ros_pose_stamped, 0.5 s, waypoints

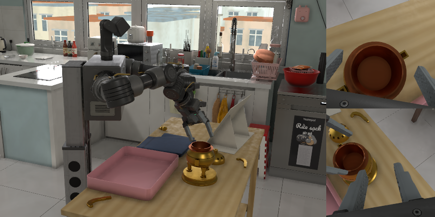R 486 -363 345, 58 33 -75, 64 -74 17, 40. L 517 -231 217, 32 -56 -76, -87 -50 0, 110. Base. Camera 271 -1885 842, 4 96 -28, 100 -3 2
right_pose: {position: {x: 0.4865, y: -0.3634, z: 0.3448}, orientation: {x: -0.865, y: -0.354, z: -0.353, w: 0.046}}
right_gripper: {position: 0.0404}
left_pose: {position: {x: 0.5169, y: -0.2306, z: 0.2168}, orientation: {x: 0.813, y: -0.470, z: 0.297, w: 0.173}}
left_gripper: {position: 0.1095}
base: {forward: 0.0000, left: 0.0000, turn_left: 0.000}

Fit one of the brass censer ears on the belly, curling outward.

right_pose: {position: {x: 0.4863, y: -0.3632, z: 0.3450}, orientation: {x: -0.865, y: -0.354, z: -0.353, w: 0.045}}
left_pose: {position: {x: 0.5136, y: -0.2249, z: 0.2454}, orientation: {x: 0.813, y: -0.471, z: 0.296, w: 0.172}}
